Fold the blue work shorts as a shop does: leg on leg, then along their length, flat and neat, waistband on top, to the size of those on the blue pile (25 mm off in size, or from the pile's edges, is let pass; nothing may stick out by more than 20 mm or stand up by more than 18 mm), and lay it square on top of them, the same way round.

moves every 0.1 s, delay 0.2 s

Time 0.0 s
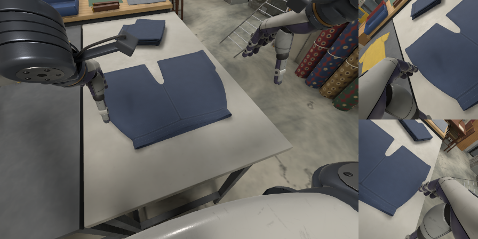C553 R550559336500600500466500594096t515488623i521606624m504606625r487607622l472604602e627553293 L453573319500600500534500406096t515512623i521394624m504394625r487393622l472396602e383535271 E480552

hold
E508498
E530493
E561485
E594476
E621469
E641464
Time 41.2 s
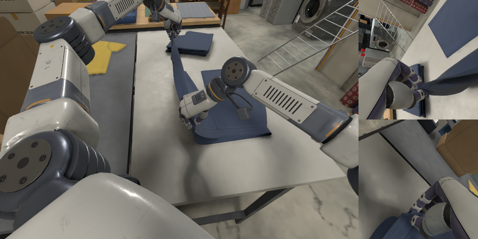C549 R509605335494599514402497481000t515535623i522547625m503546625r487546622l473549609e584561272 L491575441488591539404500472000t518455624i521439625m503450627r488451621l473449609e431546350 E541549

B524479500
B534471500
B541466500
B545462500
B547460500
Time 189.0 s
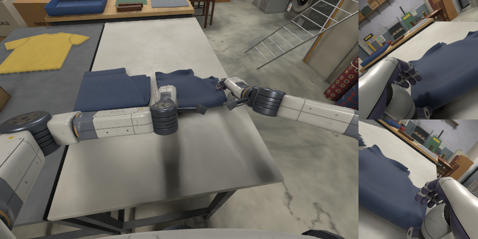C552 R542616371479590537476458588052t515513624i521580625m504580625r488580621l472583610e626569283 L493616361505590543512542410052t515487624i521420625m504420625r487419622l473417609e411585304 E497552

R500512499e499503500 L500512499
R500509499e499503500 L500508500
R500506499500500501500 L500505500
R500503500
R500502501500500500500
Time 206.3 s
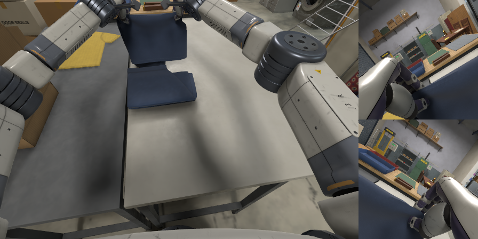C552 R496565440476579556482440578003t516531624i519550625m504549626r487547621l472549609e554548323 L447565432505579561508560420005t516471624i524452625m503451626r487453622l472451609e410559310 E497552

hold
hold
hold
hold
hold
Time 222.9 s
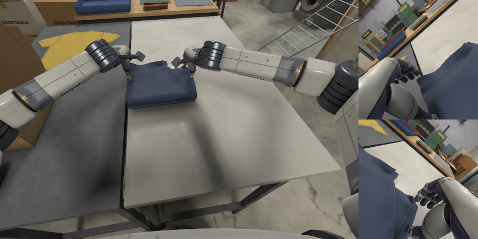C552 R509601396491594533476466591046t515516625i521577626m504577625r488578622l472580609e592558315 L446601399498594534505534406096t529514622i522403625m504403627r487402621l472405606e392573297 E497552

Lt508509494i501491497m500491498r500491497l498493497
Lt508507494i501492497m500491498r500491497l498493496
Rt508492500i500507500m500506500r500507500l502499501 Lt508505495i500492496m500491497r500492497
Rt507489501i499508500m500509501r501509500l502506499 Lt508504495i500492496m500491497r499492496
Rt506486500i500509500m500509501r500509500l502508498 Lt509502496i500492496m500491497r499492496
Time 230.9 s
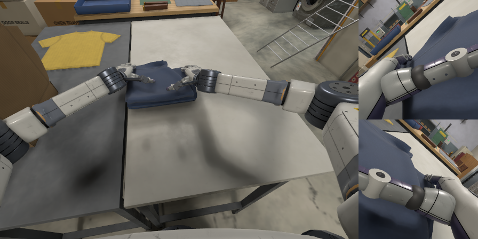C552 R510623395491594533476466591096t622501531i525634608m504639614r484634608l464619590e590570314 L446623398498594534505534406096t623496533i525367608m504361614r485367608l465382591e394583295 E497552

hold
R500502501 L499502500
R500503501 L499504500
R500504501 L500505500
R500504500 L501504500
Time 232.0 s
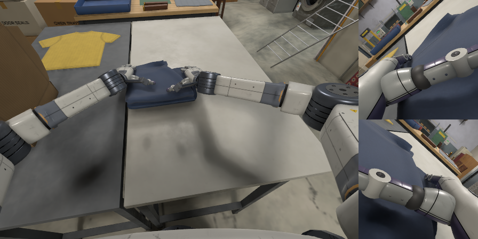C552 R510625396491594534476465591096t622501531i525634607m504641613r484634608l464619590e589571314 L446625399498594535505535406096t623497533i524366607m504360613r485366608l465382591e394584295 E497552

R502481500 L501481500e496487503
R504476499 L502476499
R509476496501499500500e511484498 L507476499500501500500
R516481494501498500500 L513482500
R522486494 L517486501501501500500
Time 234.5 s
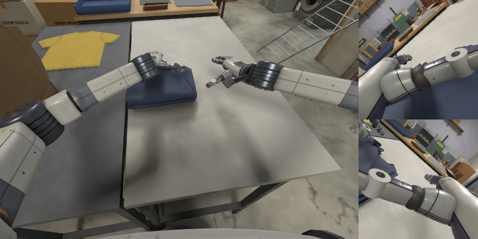C552 R543606384487591538470459586096t622501531i525634607m504640614r484634608l464619590e621559293 L477611402501593537499537407096t623497533i524367608m504360614r485366608l465382591e412579307 E497552

L501512502
L501511502501500500500
L500511503
L499511504
L500511504
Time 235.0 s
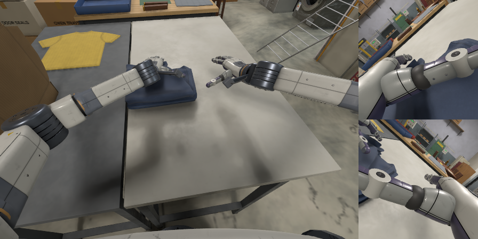C552 R543606384487591538470459586096t622501531i525634607m504640614r484634608l464619590e621559293 L477617403500593538499538407096t623497533i524367608m504360614r485366608l465382591e414582306 E497552

L500510505
L500510505
L499511504
L499512502
L500509501e501501500
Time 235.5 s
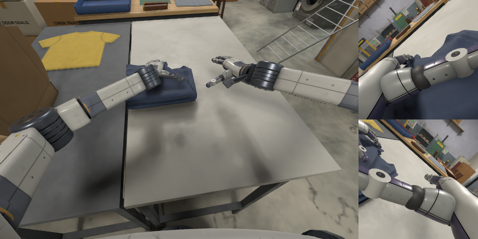C552 R543606384487591538470459586096t622501531i525634607m504640614r484634608l464619590e621559293 L477623405500592538499538408096t623497533i524367608m504360614r485366608l465382591e416585306 E497552

L500507501
hold
hold
hold
hold
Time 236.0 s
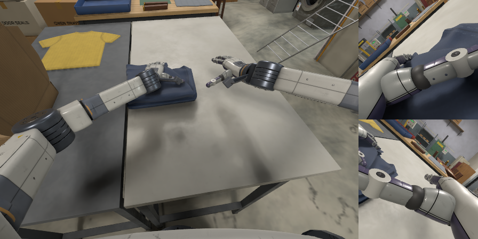C552 R543606384487591539470459586096t622501531i525634607m504640614r484634608l464619590e621559293 L477626406500592539499539408096t623497533i525366607m504359613r485366608l465382591e417586306 E497552

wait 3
R501501493499500499500 L500499500
R501503485498500499500 L500495500
R500504476496500499500 L499489500
R498506469495500499500 L499484499
R496507465495500498500 L499482499
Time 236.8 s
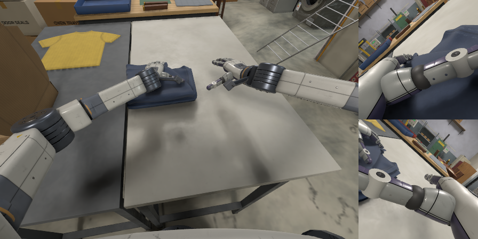C552 R543606380488592537470461587096t622501531i525634607m504640614r484634608l464619590e622559291 L477624406500592539499539408096t622497533i525366608m504360613r485366608l465382591e417585306 E497552

R494508465495500498500e506498492 L499482498
R492509467495500498500e504498495 L497482493499501500500
R489509468495501498500e501500499 L494483487498502500500
R486509469495501499500 L490483479498503500500
R485509472496500499500 L488485473498503500500
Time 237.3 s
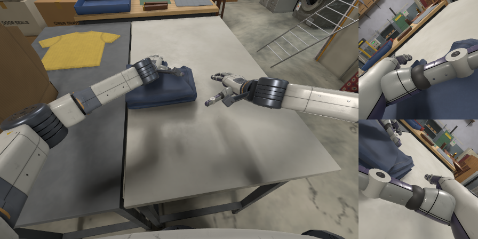C552 R540611362491595528469470590096t622501531i525634607m504640614r484634608l464619590e625559286 L476615403501593537498537407096t622497533i525367608m504360614r485366608l465382591e414582306 E497552

R485509475496500499500 L486487469498502500500e471493488
R485508478496500499500 L487489469498502500500e472493487
R485508481496500499500 L487490468498502500500e473494485
R485508483497501498500 L487492467498502500500
R485509485497501498500 L486494467498502500500
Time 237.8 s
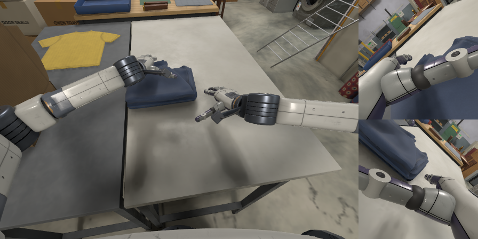C552 R533615347492597522469477592096t622501531i525634607m504640614r484634608l464619590e624561289 L470607388502594535494535407096t622497533i525367608m504360614r485366608l465382591e400578301 E497552

R484509487497500499500 L487496467497503500500
R484510489497500499500 L487496468497503500500
R485510489497501499500e486505514 L487497467496503501500
R485509491497501499500e486503514 L487498466496503501500
R485508492497500499500 L488498466497504500500
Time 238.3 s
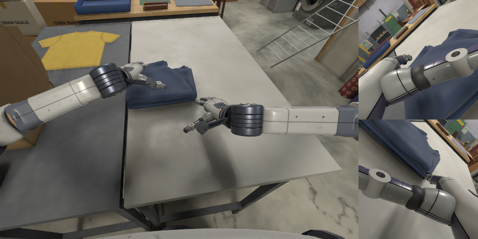C552 R525619341495598517470482594096t622501531i525634607m504640614r484634608l464619590e618565295 L463604372504595532490532406096t622497533i525367608m504361614r485366608l465382591e387576291 E497552

R485509493497500499500 L488498466497504500500
R486509494497501499500 L488499468496503501500e481490480
R489508497 L491500474497503501500
R493506499498500500500 L494500481498502500500
R496503499 L497500490
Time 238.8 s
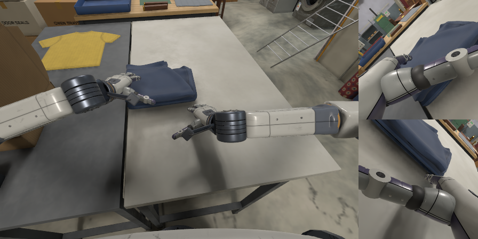C552 R517625336497599511471488595096t622501531i525634607m504640614r484634608l464619590e610568302 L456604352504597526483526405096t622497533i525367608m504361614r485366608l465382591e376573280 E497552

hold
L500500500
hold
hold
L495500499499501500500
L489500499
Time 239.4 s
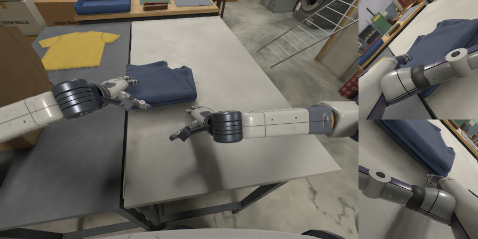C552 R516626336497599510471490595096t622501531i525634607m504640614r484634608l464619590e608569303 L455604348505597524482525405096t622497533i525367608m504361614r485366608l465382591e373572276 E497552

R500501501 L481501498499501500500
L477503497498501500500
R499502501 L474504497498502501500
L474506497498502501500
R500502501 L475508498498502500500
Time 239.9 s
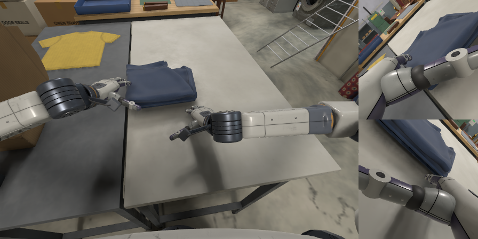C552 R516626336497599510471489595096t622501531i525634607m504640614r484634608l464619590e608570303 L447604347505597522480522405096t622497532i525367608m504361614r485366608l465382591e369569270 E497552

R500503501 L477510498497502500500
R499504501500501499500 L479514498497502501500
R499504502 L483518498497502501500
R499504503500500500500 L486522498497502501500
R499504502 L490524499497502501500
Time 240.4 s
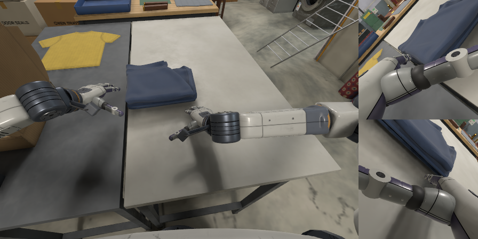C552 R515628336497599510471490595096t622501531i525634607m504640614r484634608l464619590e607570304 L435609346505598518476518405096t622497532i525367608m504361614r485366608l465382591e364566260 E497552

R499504502 L495525500
R499503503 L498525500499501500500
R499502504 L500526500499501500500
R499502503 L502525500e502505504
R499502502 L503520500e502505504
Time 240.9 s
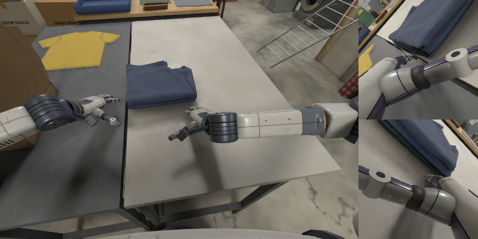C552 R515630338497599510471490595096t622501531i525634607m504640614r484634608l464619590e606571304 L431622345504599514473514405096t622497532i525367608m504361614r485366608l465382591e363568257 E497552

R500501502 L502513500
L501508500
hold
hold
hold
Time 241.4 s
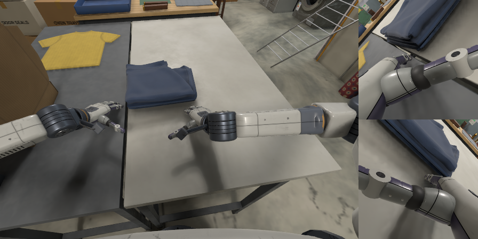C552 R514630339497599510471490595096t622501531i525634607m504640614r484634608l464619590e606572304 L432631345504599513472514405096t622497532i525367608m504361614r485366608l465382591e365571259 E497552

R495500499
R488499498500499500500
R481499498e484501511 L500500500
R477499497500499500500e479502513
R475499497500499500500e479503513
R475499496500498500500e477503512
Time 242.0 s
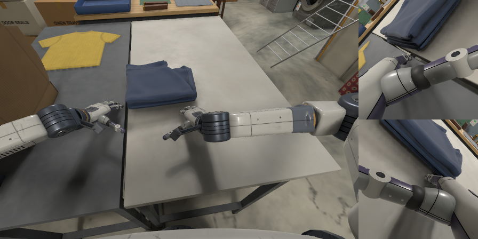C552 R509630338497599510470490595096t622501531i525634607m504640614r484634608l464619590e602572307 L432631345504599513472514405096t622497532i525367608m504361614r485366608l465382591e365571259 E497552

R475499497500498500500
R475500499500497500500
R475501502500497500500
R478501505500497500500
R484501508
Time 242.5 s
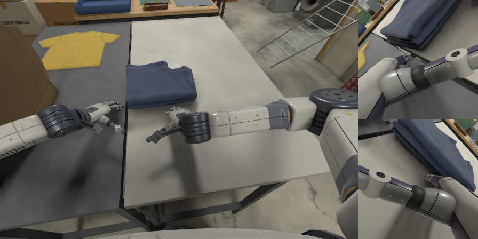C552 R497630337497599510467490594096t622501531i525634607m504640614r484634608l464619590e590574313 L432631346504599513472514405096t622497532i525367608m504361614r485366608l465382591e365571259 E497552

R492500510
R497500507
hold
hold
hold
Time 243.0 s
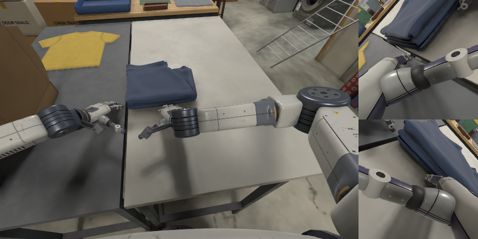C552 R489630341497599509465490593096t622501531i525634607m504640614r484634608l464619590e583575315 L432631345504599513472514405096t622497532i525367608m504361614r485366608l465382591e365571259 E497552

R500500501
R500500503e500495502
R499500505e500496502
R499500506
R499500506m501500500
R499499507m501502498
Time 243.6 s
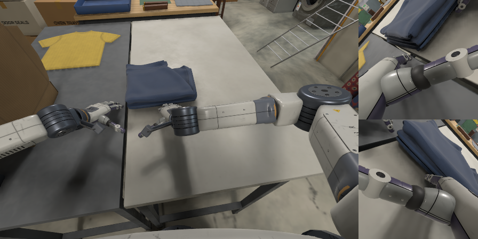C552 R489630342497599510464490593096t622501531i525634607m504639614r484634608l464619590e583574316 L432631345504599513472514405096t622498532i525367608m504361614r485366608l465382591e365571259 E497552

R499499508m501504497
R499499509m500505496r499503498
R499499508m500505495
R499499508m499505496r498504497
R498499508m499505496
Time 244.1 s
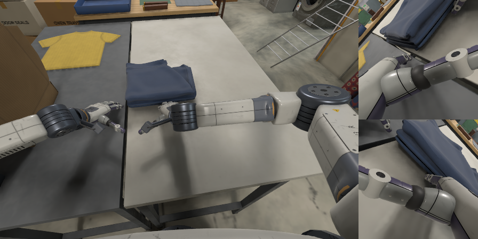C552 R489630345497600509464490593096t622501531i525634607m505639615r485633609l464619590e583574316 L432631346504599513472514405096t622498532i525367608m504361614r485366608l465382591e365571259 E497552

R499498508m499505496r498503497
R499498506r500502497
R499499504m500504497
R500499503m500503499r502501499
R500499502m501502500r503500500
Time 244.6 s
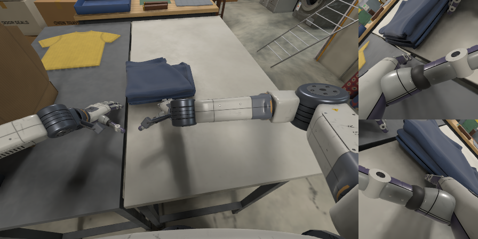C552 R488630348497600509465491593096t622501531i525634607m504640613r483635607l464619590e582573316 L432631345504599513472514405096t622498532i525367608m504361614r485366608l465382591e365571259 E497552

Rr503498503
Rm500502498r502497503
R500499499m500503497
R502499495m499503497r499500500 L500500501
R505498491m499503497r498502498 L500500503
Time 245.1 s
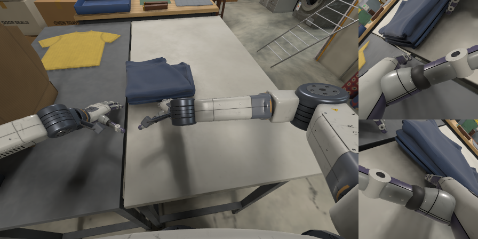C552 R488630349497600509465490593096t622501531i525634607m505638616r486632610l464619590e582573316 L432631345504599513472514405096t622498532i525367608m504361614r485366608l465382591e365571259 E497552

R512498491501501500500m499503497 L500499506
R518499492500502500500m500499500e515497495 L500499509501499500500
R521500497500502500500e518495494 L500500509
R522499502500502500500m501498502e519495493 L500500508
R523499504500502500500e521497491 L500500507
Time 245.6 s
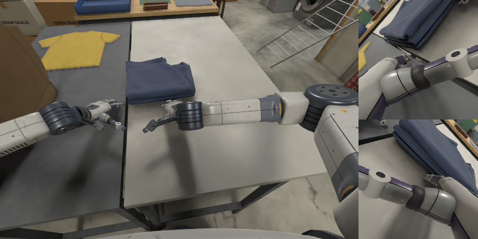C552 R493629346497599510466490593096t622501531i525634607m504642612r485633608l464619590e586573315 L432631348504599514473514405096t622498532i525367608m504361614r485366608l465382591e365571260 E497552

R523499503500502500500e520496491 L501500506
R523500503 L501500506
R523500504500502500500 L501500508
R522499506 L503500510
R519499509 L504500511
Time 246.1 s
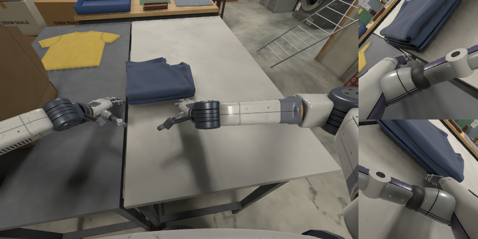C552 R506629347497599510469489595096t622501531i525634607m504640614r485633608l464619590e597571310 L432631352504599514473514405096t622498532i525367608m504361614r485366608l465382591e366572263 E497552

R512499512 L504500509
R505500511500501500500 L504500506
R501500507
hold
L500500500
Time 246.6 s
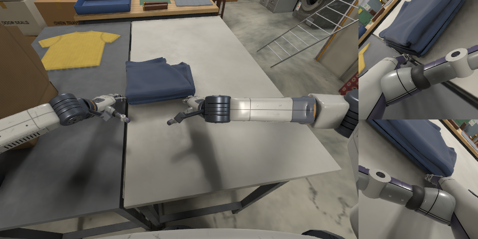C552 R513628352497599510471489595096t622501531i525634607m504640614r484633608l464619590e603570307 L434631356504599514473514405096t622498532i525367608m504361614r485366608l465382591e369574267 E497552

hold
hold
R500500502 L503500500
R500500505 L506500500
R504500507501499500500 L509500499
R509501507m499502498 L511501498
